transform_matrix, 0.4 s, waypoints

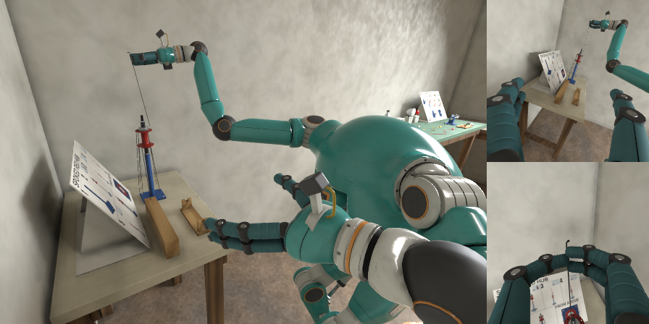R 725 -408 540, 99 11 -13, 10 -99 -3, 0, tips 0 -7 129, 12 5 130, -12 6 130. L 450 239 329, 51 -85 -11, -82 -52 21, 126, tips 0 75 145, 12 -74 147, -12 -74 147. Base. Camera 534 548 525, -20 -91 -37, -98 21 2
right matrix: 0.137 0.101 0.985 0.725 -0.020 -0.994 0.105 -0.408 0.990 -0.034 -0.134 0.540; gripper: 0.000; thumb: 0.000 -0.007 0.129; index: 0.012 0.005 0.130; middle: -0.012 0.006 0.130
left matrix: 0.239 -0.824 0.513 0.450 0.020 -0.524 -0.851 0.239 0.971 0.214 -0.109 0.329; gripper: 0.126; thumb: 0.000 0.075 0.145; index: 0.012 -0.074 0.147; middle: -0.012 -0.074 0.147
base: 0.000 0.000 0.000

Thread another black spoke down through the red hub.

right matrix: 0.137 0.101 0.985 0.725 -0.020 -0.994 0.105 -0.406 0.990 -0.034 -0.135 0.531; thumb: 0.000 -0.006 0.129; index: 0.012 0.004 0.130; middle: -0.012 0.005 0.130
